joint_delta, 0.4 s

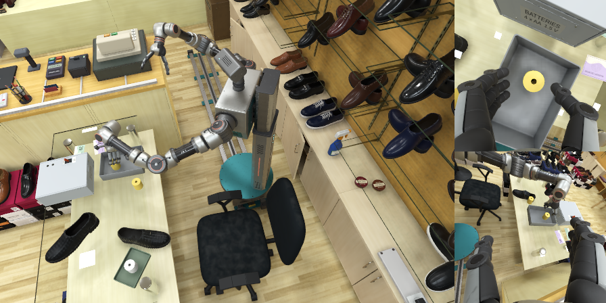R joints 92 25 -46 96 114 -82 45, 557 3 567, -7 81 -58, 83 37 41, 126, tips 0 -75 145, 23 74 147, 0 74 147, -23 74 147. L joints 71 45 -46 67 -135 99 -32, 710 471 247, 25 27 -93, 77 -64 2, 70, tips 0 45 145, 23 -44 146, 0 -43 146, -23 -44 146. Torso joints 553. Base. Camera -309 1166 1631, 21 -54 -81, -95 -30 -5

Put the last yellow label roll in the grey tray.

R501500500500500499500500 L421649545682612509420501t500501500i500499500m500499500r500499500 B500500500
